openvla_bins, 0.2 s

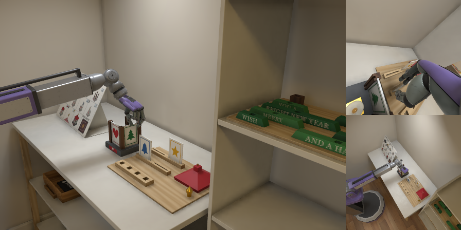R -168 38 1430, -3 95 32, 96 12 -25, 22, tips 15 29 122, 23 66 123, 6 66 123, -9 32 78, -18 32 70. Base. Camera 1494, 1 -94 -35

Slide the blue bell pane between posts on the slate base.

133 132 122 126 103 119 61 128 128 128 128 128 128 128 128 128 128 128 128 128 128 128 128 128 128
